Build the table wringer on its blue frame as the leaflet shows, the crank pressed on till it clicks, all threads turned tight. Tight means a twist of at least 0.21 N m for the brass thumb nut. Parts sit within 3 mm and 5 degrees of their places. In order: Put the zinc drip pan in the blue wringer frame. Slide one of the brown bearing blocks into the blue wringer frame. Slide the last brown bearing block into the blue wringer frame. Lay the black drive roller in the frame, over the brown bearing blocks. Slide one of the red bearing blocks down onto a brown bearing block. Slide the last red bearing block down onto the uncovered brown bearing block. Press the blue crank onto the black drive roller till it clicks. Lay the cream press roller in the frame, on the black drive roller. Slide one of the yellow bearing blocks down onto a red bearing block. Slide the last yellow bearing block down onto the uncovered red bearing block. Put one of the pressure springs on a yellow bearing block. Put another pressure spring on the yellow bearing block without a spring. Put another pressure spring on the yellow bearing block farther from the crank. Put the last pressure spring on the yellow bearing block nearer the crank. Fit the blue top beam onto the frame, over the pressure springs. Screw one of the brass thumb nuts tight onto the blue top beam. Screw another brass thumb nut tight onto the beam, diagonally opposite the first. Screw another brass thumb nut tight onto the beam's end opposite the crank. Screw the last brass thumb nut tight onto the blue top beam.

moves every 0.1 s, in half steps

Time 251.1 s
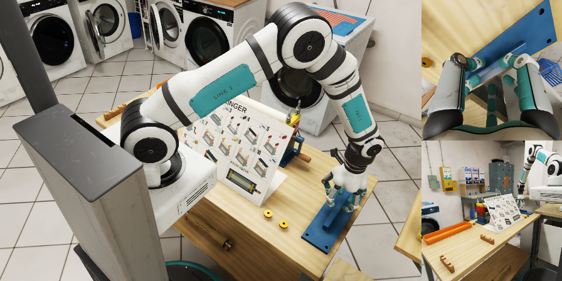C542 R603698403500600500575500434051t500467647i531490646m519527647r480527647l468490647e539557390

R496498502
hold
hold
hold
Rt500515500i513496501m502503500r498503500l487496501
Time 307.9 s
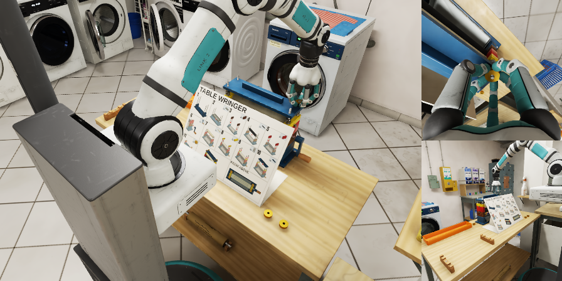C542 R579655479500600500550500413022t500482646i518490646m516513646r493518646l482500646e513542419

R501496497500572500500m474483481r510473482l531494481
R501496497500558500500i475520480m474484481r509473482l531493481
R501496497500544500500m473485481r508472482l531491481
R501496497500532500500
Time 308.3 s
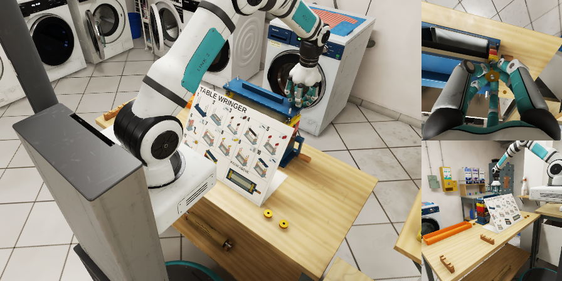C542 R579655479500600500509500400023t500482646i518491646m517512646r495518645l482501646e513542419

R501496497500518500500t501521487i475520480m470486481r506471483l532489481
Rt501521487i475521480m469487480r505470482l532488481
hold
Rt501521487i476521480m468487480r504469482l531494481
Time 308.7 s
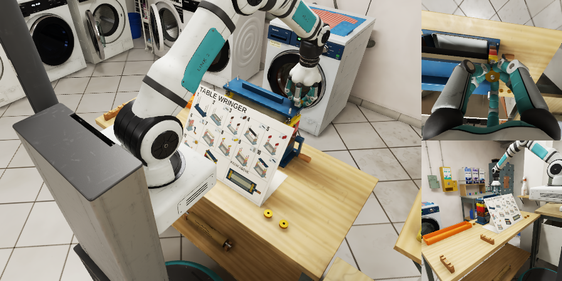C542 R579655479500600500503500400023t500482646i517492646m516512646r494519646l486488646e513542419

Rt501514492i482513488m478491488r505478488l518504489
R497496495t500503498i496502498m496497498r502494498l501504499
R493494495t500499500i503496501m504500500r503500499l497503501
Rt500499500m504500500l497503501
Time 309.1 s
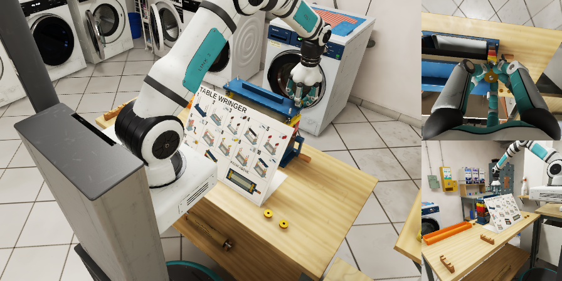C542 R580654479500600500502500400025t500480646i517494646m515513646r492521647l487484645e513542419

Ri502498501m502501500r501499499
Rt500500499i502499500m501501500r500500499l498503500
Rt500497499i504498500m502503500r498502499l495502500
Rt500492500i508498500m503509500r493504500l489501500
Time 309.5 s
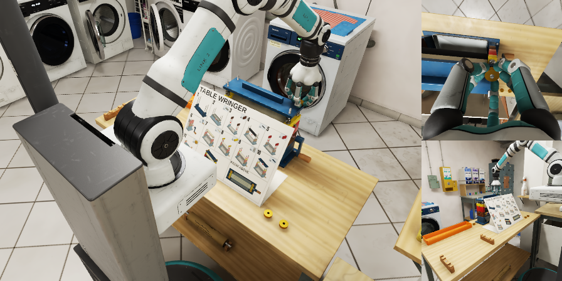C542 R579654479500600500501500400029t500478646i520492646m518514646r493522646l484486646e513542419

Rt500490500i508498500m502510500r491504500l486501500
Rt500494500i506499500m500508500l490504500
Rt500498500i503500500m499504500r495501500l495504500
Rm498502500l499503500
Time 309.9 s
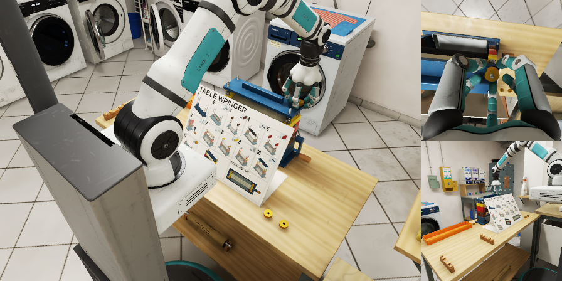C542 R579654479500600500501500400044t500470646i528490646m519523646r484525646l472490646e513542419

Rl500501500
Rl500500501
R498494496
R498476496
R501460493500498500500
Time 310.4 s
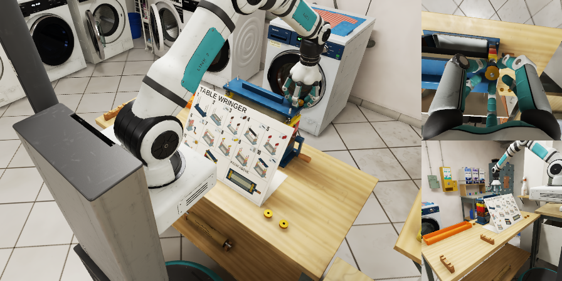C542 R579652479499600500501500400044t500470646i528491646m518524646r483525646l471490647e512541418

R506450481500492500500
R513450462500482500500
R517460440500470500500
R517476418500458500500
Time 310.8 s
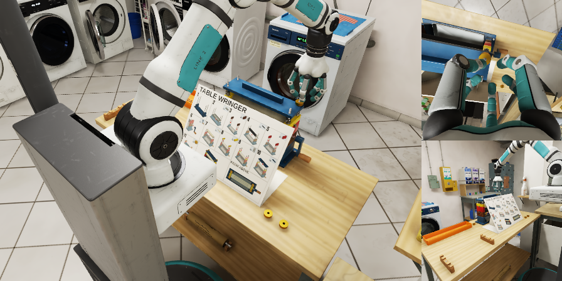C542 R581643472500600500515500401044t500470646i528491646m518524646r483525646l471490647e510536413

R514498394500444500500
R512518380500436500500
R507536376500432500500
R504544377500432500500
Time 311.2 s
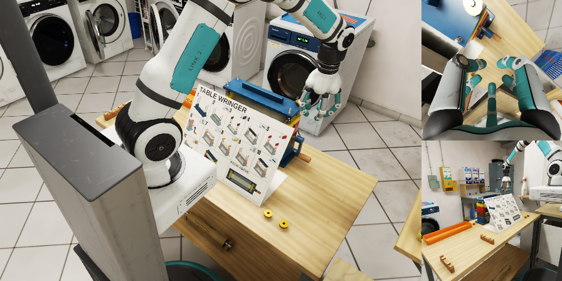C542 R584646447500600501557501418044t500470646i528491646m518524646r483525646l471490647e509531402

R500550379499432498500
R499554382499430498500
R492562386498426501500
R484570392498422501500
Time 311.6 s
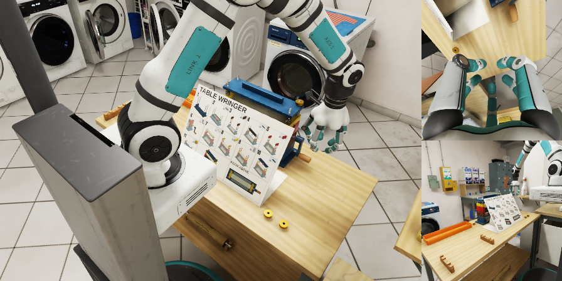C542 R584656425500600501587500451044t500470646i528491646m518524646r483525646l471490647e512529393

R473576402499420498500
R465580412499416498500
R455584424499412498500
R448590436500410500500
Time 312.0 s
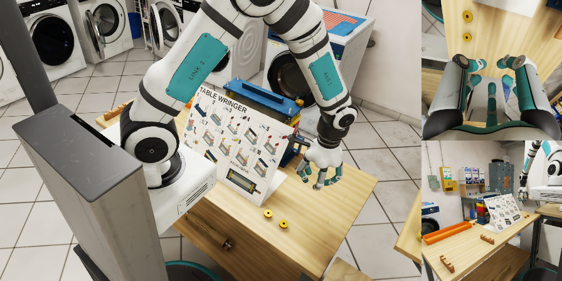C542 R577676402500600501598500520044t500470646i528491646m518524646r483525646l471490647e517532388

R440592447498410501500
R435592459497412499500
R438582470499422498500r500499500
R447568479500436500500
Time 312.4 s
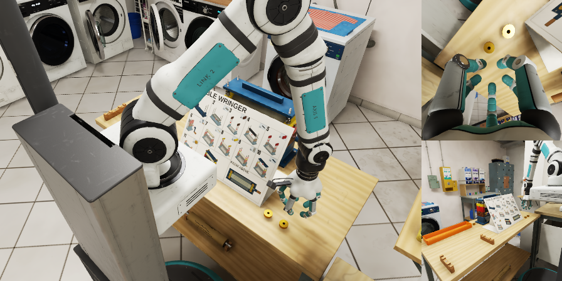C542 R564696393500600500567500574044t500470646i528491646m518524646r483525646l471490647e526539386

R460548487500454500500
R473532491500468500500
R487514496500484500500
R495502498
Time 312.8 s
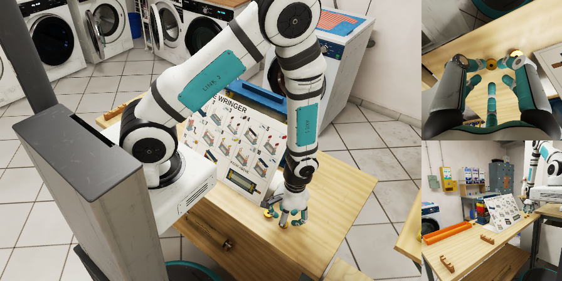C542 R558704391500600500546500589044t500470646i528491646m518524646r483524646l471490647e530544386

R497498499
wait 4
R498498501
hold
hold
hold
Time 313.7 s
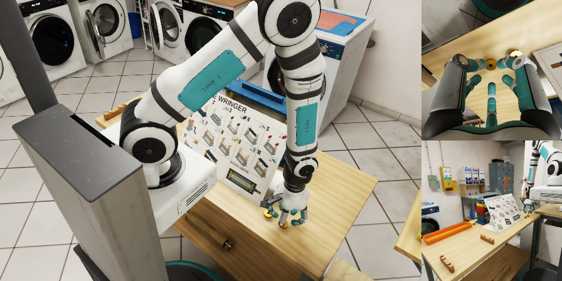C542 R558704391500600500546500589044t500470646i528491646m518524646r483524646l471490647e530544386

R498510496
R498522496
R498534496
R499538498499498498500
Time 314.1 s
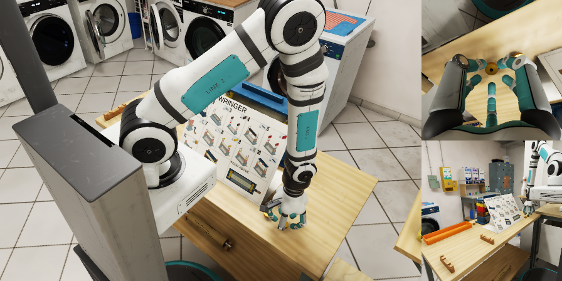C542 R558710391500600500546500589044t500470646i528491646m518524646r483524646l471490647e533547387

R497532499
R499522498
R499510498
hold
